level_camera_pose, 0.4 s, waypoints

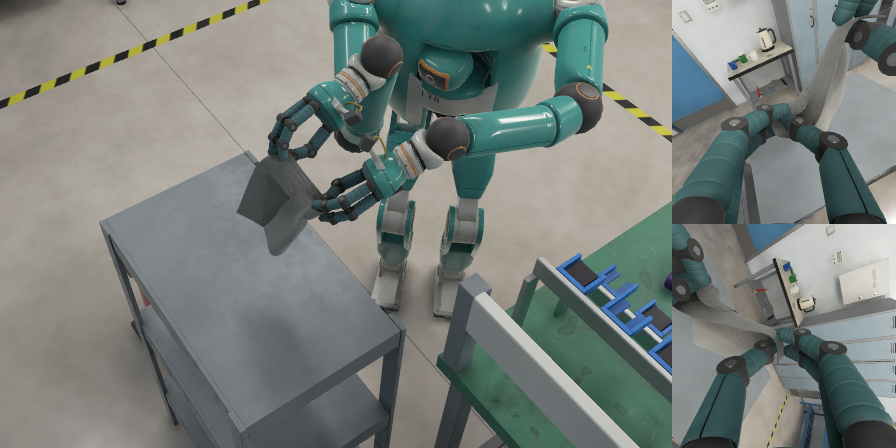R -84 938 914, -71 37 -60, -47 -88 2, 0, tips 0 -10 149, 12 0 144, -12 6 147. L -14 1000 847, -87 38 -31, -20 31 93, 0, tips 0 4 146, 12 -1 146, -12 -8 145. Camera 2152, 1 78 63, 100 -1 0
R479734478429537440453412502000t500500500i500500500m500500500 L496750462413538469480531593000t500500500i500500500m500500500

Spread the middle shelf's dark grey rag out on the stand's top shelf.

R479734478428536440453412503000t500522490i500495498m500488495 Lt500482490i500510495m500508497
